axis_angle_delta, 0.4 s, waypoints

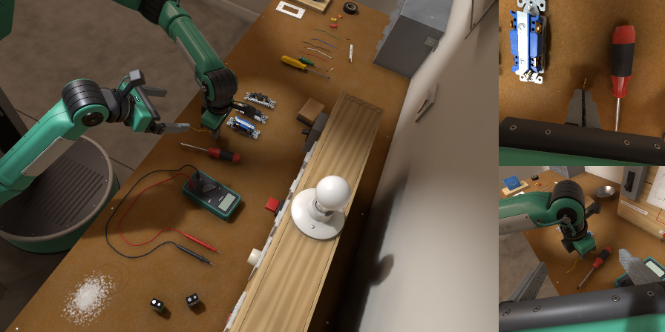R 671 71 229, 45 72 -53, 85 -52 1, 110. L 733 199 30, 1 0 -100, 0 -100 0, 2. Camera 994 -384 895, -12 52 -85, 89 43 14

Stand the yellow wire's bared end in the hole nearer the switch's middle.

right position: 0.0 0.0 0.0
left position: 3.2 3.7 5.1; rotation: -0.31 -0.90 -0.29 26.6; gripper: 0.0
